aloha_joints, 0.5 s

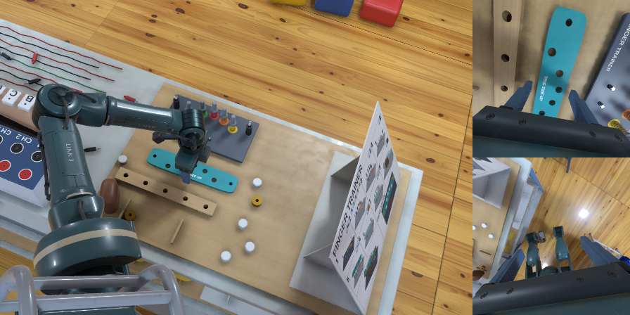R joints 118 37 -87 117 -61 97 -98, 335 -109 328, 0 0 -100, 0 -100 0, 110. L joints 73 95 -97 105 -96 66 -28, 315 510 36, 0 1 -100, 63 78 1, 72. Torso joints 352. Base. Camera 150 -115 1217, 21 45 -87, 95 -31 7
[1.268, 1.662, -1.693, 1.831, -1.667, 1.152, -0.490, 0.66, 2.058, 0.650, -1.518, 2.044, -1.063, 1.694, -1.703, 1.00, 0.352, 0.000, 0.000, 0.000]

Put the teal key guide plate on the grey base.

[1.250, 1.648, -1.706, 1.819, -1.674, 1.121, -0.486, 0.66, 2.058, 0.650, -1.518, 2.043, -1.063, 1.694, -1.703, 1.00, 0.352, 0.000, 0.000, 0.000]
